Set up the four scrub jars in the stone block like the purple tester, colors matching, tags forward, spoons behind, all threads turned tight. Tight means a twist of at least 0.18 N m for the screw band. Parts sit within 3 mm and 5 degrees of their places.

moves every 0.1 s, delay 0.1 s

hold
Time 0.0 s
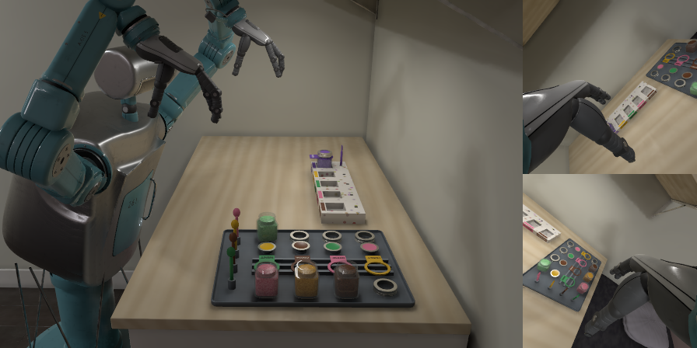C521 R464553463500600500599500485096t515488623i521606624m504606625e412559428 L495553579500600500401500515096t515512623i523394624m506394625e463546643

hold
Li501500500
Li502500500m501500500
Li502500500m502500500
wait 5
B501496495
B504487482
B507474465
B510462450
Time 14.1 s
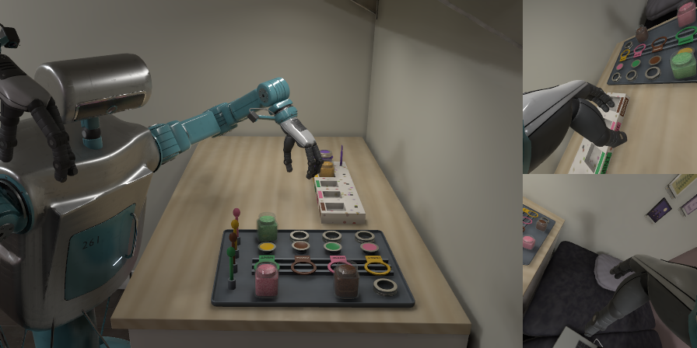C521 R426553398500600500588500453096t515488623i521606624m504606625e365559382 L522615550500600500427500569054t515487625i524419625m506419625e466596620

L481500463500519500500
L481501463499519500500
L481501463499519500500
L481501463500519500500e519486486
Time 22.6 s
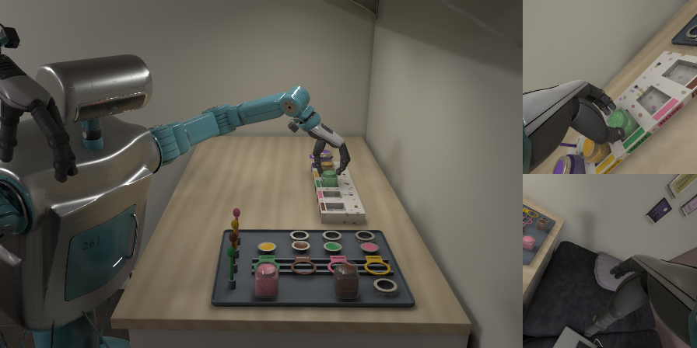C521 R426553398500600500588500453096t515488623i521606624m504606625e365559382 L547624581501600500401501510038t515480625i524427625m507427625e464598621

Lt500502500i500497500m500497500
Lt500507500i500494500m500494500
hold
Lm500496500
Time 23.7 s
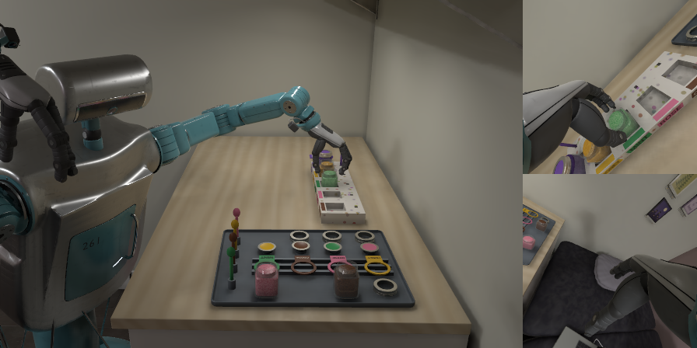C521 R426553398500600500588500453096t515488623i521606624m504606625e365559382 L547623581501600500401501510052t515487624i524420625m507420625e465597621

L497485494i500499500
L494487486
L490490473
L486493462500501500500
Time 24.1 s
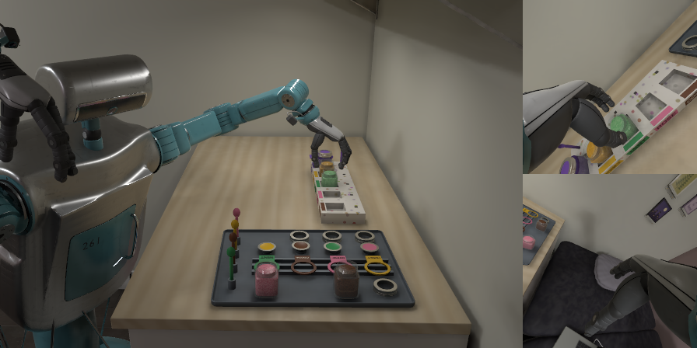C521 R426553398500600500588500453096t515488623i521606624m504606625e365559382 L545617575501600500401501510054t515488624i524419625m507419625e467596619

L482495453
L480497449e518488488
L480498447500501501500e520485485
Re497499500 L479499447e522481482
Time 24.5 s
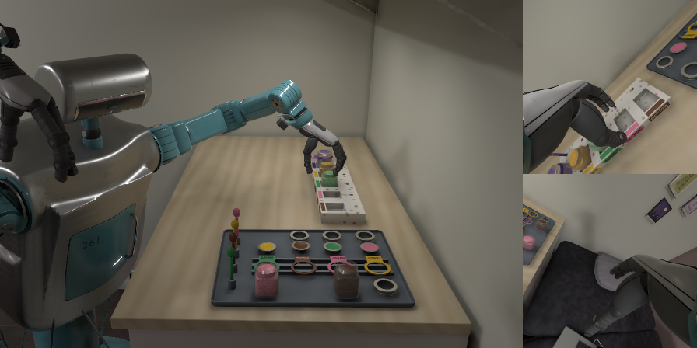C521 R426553398500600500588500453096t515488623i521606624m504606625e364558382 L537615554501600500401501511054t515488625i524419625m507419625e474591615

L480501446e524481478
L480499446e525480474
L479499446499501500500e526480469
L479499447499501500500e525479465
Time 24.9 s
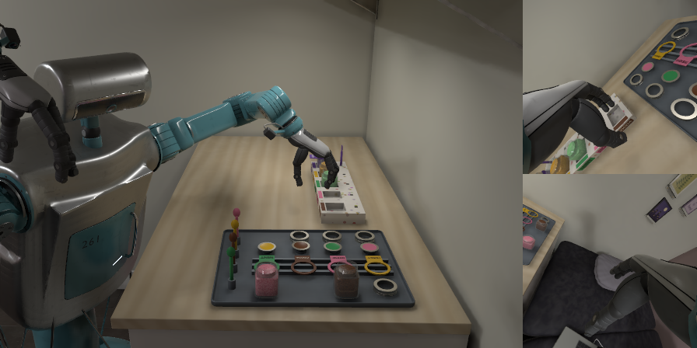C521 R426553398500600500588500453096t515488623i521606624m504606625e364558382 L529615531501600500401501512054t515488625i524419625m507419625e485583604

L480500446e525479460
L480500446500501501500e523478455
L479499446
L479499447500501500500
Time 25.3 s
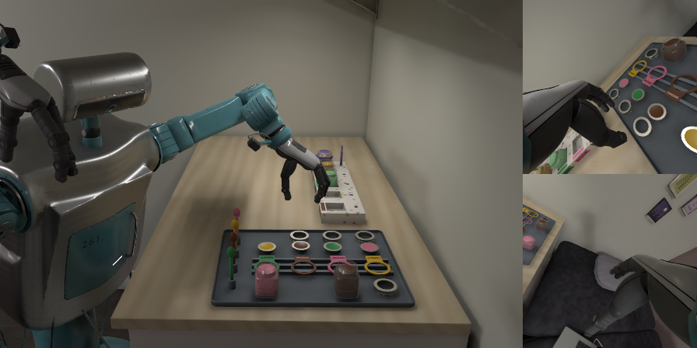C521 R426553398500600500588500453096t515488623i521606624m504606625e364558382 L520615508500600500401500513054t515488625i524419625m507419625e495574585

L480500447
L480500447499501500500e509487445
L479499446e504485446
L479499446499501500500
